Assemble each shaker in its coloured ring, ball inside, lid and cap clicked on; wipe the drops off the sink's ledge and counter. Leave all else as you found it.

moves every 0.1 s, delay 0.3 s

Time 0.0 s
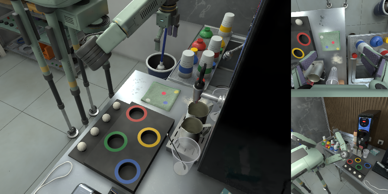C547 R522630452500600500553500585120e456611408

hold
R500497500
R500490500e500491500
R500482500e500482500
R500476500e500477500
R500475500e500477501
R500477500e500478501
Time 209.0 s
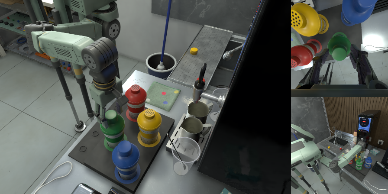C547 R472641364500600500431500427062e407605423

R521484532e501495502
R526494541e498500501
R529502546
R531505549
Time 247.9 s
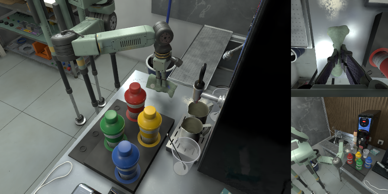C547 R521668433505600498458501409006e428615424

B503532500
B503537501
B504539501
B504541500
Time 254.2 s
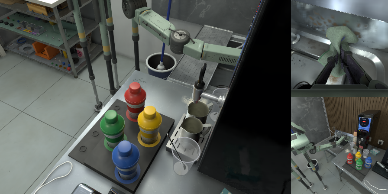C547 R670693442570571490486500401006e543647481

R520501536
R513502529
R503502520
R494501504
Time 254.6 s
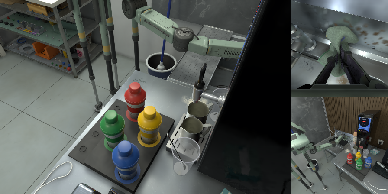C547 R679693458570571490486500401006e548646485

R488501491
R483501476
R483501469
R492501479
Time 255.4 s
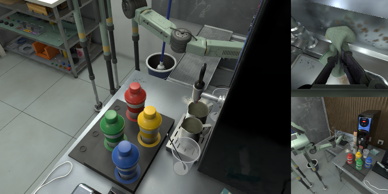C547 R676693456570571490486500401006e544646482

R498501492
R487501475
R481501467
R478501463
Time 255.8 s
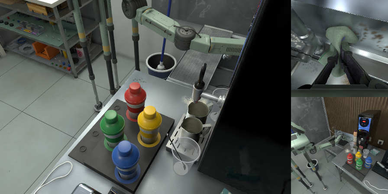C547 R681693463570571490486500401006e550646487

R478501463
R478501462
R478501463
R479500465
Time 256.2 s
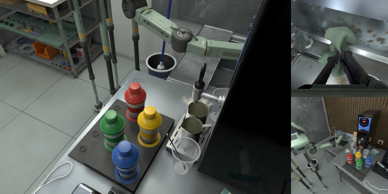C547 R675693451570571490486500401006e545646482

R479498466
R486490476
R493483487
R498481496
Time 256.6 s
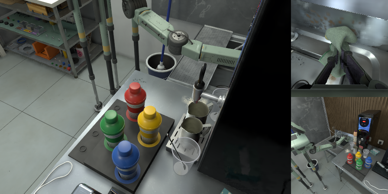C547 R666693436570571490486500401006e540647479

R499486499
R500494500
R500498500
hold
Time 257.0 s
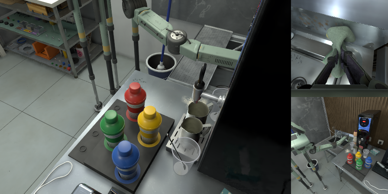C547 R662687429570571490486500401006e539644477

hold
hold
hold
hold
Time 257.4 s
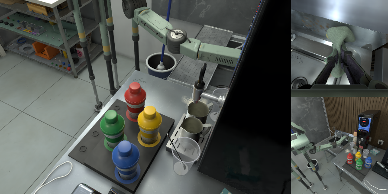C547 R662686429570571490486500401006e539644477

R495495501
R489488503
R478478505
R468470507501499501500e460492477
R460469508503498503500
R456471508505496505500
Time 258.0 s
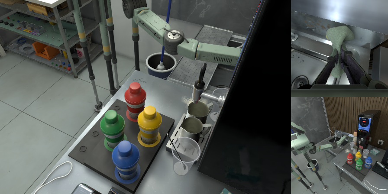C547 R659682430570571490486500401006e535643474

R452475507507495507500
R450479507509494508500
R447483506512492510500
R445486506513491512500
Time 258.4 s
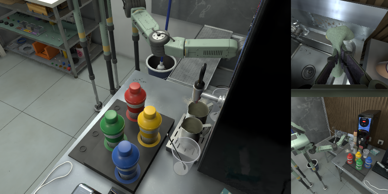C547 R642670433567574494488503401006e518639466

R444488505513491513500
R444488506513491513500
R442489505513491513500
R442490505513491513500
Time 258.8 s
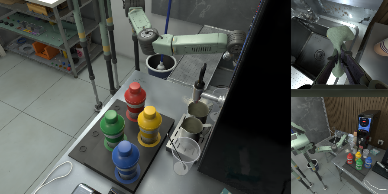C547 R620664435555582512497517401006e506634462

R444492504511493512500
R444493504509494511500
R444495503507496511500
R444497502506497510500e473492499
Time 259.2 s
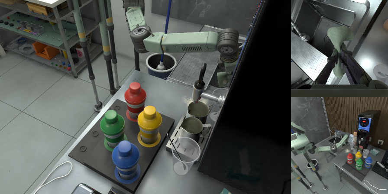C547 R596659437538587532503533406006e498631461

R443499501505499510500e465486502
R443501500503501509500e460481504
R444503499501502508500e459482506
R444505499499503508500e458488508
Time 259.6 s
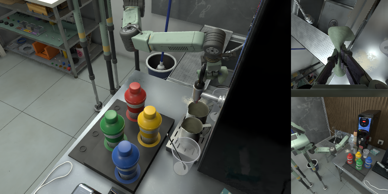C547 R573658438524588541502541409006e487628460

R444507498497505507500e455483512
R445509497496506506500e454482516
R445511497494507506500e454488518
R444513496493508506500
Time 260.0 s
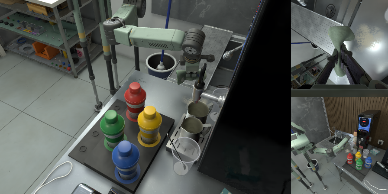C547 R550659438515591539493540409006e469622462

R445513496492509506500
R446513496492509505500
R446512496491508505500
R444513496491508506500
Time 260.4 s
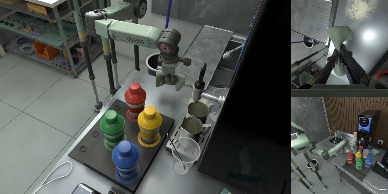C547 R526664436512595528480530407006e449617470

R445512496492509506500
R445513496492509506500
R447513496492508505500
R453511497492507504500
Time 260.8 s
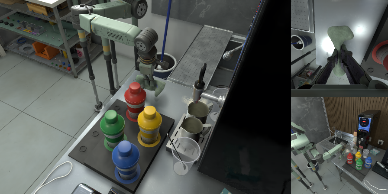C547 R504670434507599515467516407006e431615481

R463509498494506504500
R476505499496504503500
R489503499
hold
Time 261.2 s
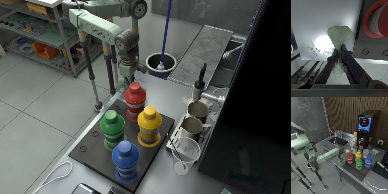C547 R482675432502600502455503411006e418615493

hold
hold
R500499500500501500500
hold
R500501500
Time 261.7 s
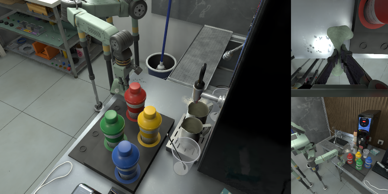C547 R478676432500600500453500412006e415615497

R500505500
R501510500
R501517500
R501523501
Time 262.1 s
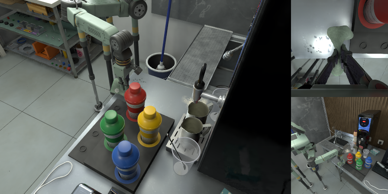C547 R478676432500600500453500412006e415615497

R502524504
R506521510
R511513521
R517506531
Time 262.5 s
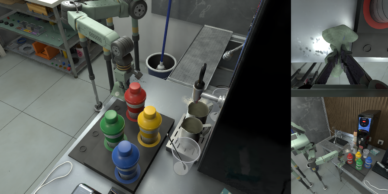C547 R478684432500600500453500412006e415618497

R520505537
R520505537
R519505537
R520505538
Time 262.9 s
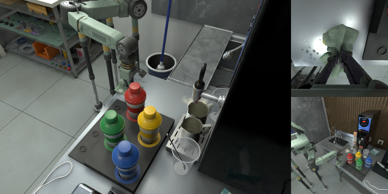C547 R484687442500600499453499412006e414619498

R520505537
R520505537
R518505535
R514505529
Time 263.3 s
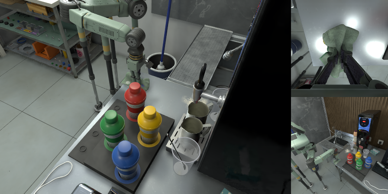C547 R491687457500600499453499412006e413617500

R500505512
R487505492
R479505477
R477505468
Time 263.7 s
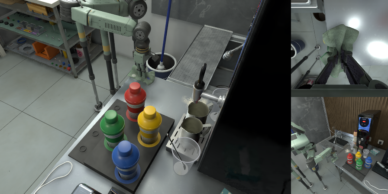C547 R498687469500600499453499412006e413615500

R478505465
R479505463e500509497
R479505462
R480505463
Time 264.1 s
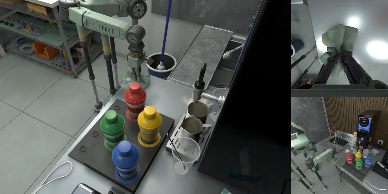C547 R490687459501600500453500412006e411617503

R480505464
R481505465
R484505468
R491505474
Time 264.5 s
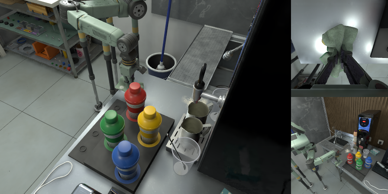C547 R482687444501600501453501412006e412619501

R500505483499500501500
R508505491
R512505500
R515505509
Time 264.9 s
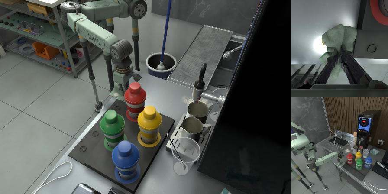C547 R477687433501600500453501412006e414620498

R518505522
R519505532
R519505537
R519505537
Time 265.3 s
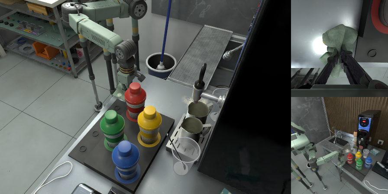C547 R482687434500600499453499412006e416620495

R520505537
R520505537
R520505537
R520505538
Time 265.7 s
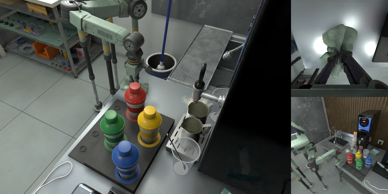C547 R490687448500600499453499412006e414618498

R519504536e503500496
R517500533e502501496
R511492522
R505485511
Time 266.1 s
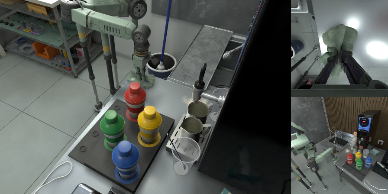C547 R498687463500600498453499412006e415616498

R502484504
R501489501
R500494500
hold
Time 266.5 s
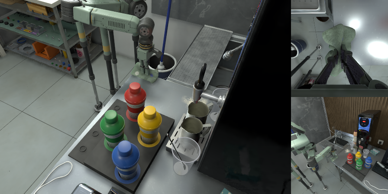C547 R502683471500600499453499412006e415614498

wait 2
R500499499
R500493499
R501485498
R505478491
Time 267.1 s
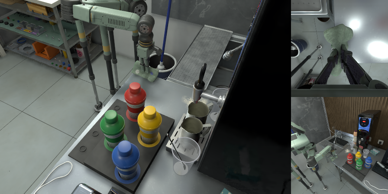C547 R502681471500600500453500412006e415613498

R509476481500499500500
R515483467
R520493457500499500500
R523501451500499500500
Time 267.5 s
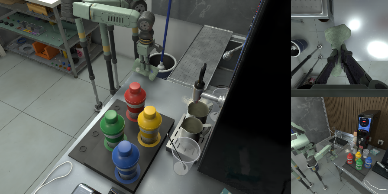C547 R502675470500600500453500412006e416610498

R523505449500499500500
R521508453500499500500
R519512459499499500500
R514516469
